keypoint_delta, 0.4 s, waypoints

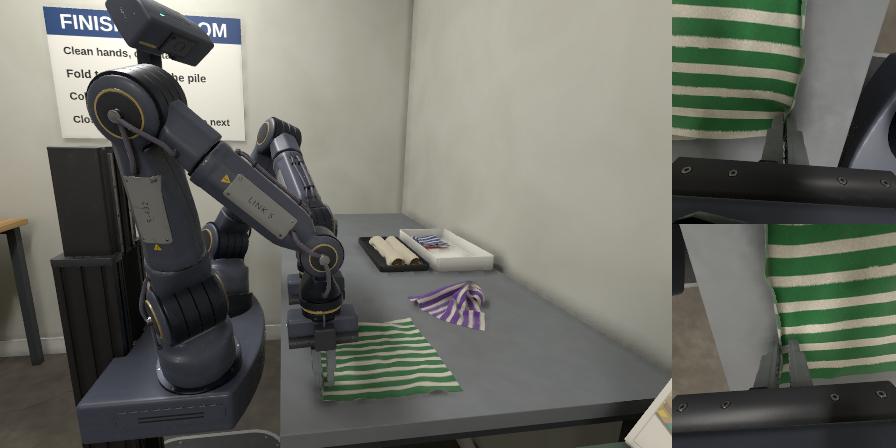R -14 388 532, 4 100 0, 99 -4 15, 10. L -32 381 676, 5 100 1, -99 5 -15, 2. Base. Camera 401, 0 22 97, 100 -1 0

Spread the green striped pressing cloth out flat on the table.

R502502499507499503498499502 L500500500496501499505501501 B500500500
